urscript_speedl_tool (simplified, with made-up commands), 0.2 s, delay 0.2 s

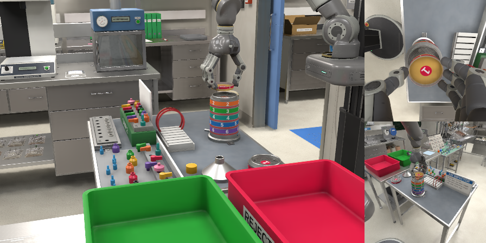R 149 318 1500, -3 100 0, -97 -3 -25, 78, tips 0 -49 176, 30 42 178, 0 52 178, -30 43 178. Base. Camera 539, 0 30 95, 100 1 0

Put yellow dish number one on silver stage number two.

speedl(in_tool([0.003, -0.005, 0.001, 0.00, 0.00, 0.00]), a=5)
rq_move(150)
set_thumb([0.000, 0.000, 0.000])
set_index([0.000, 0.000, 0.000])
set_middle([0.000, 0.000, 0.000])
set_ring([0.000, 0.000, 0.000])
set_base([0.000, 0.000, 0.00])
